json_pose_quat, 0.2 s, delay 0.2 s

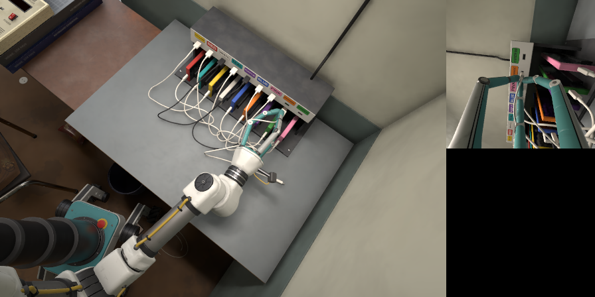R 566 -556 148, 97 -25 5, 15 38 -91, 1, tips 0 -8 199, 3 8 198, -5 1 198. Base. Camera 180 -464 841, 32 3 -95, 33 -94 8
{"arm": {"position": [0.566, -0.556, 0.148], "rotation": [0.553, -0.297, 0.622, -0.469], "gripper": 0.001, "thumb": [0.000, -0.008, 0.199], "index": [0.003, 0.008, 0.198], "middle": [-0.005, 0.001, 0.198]}, "base": [0.000, 0.000, 0.000]}

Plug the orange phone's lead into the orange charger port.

{"arm": {"position": [0.546, -0.556, 0.151], "rotation": [0.500, -0.366, 0.588, -0.519], "gripper": 0.000, "thumb": [0.000, 0.002, 0.196], "index": [-0.004, -0.002, 0.194], "middle": [0.006, -0.004, 0.194]}}
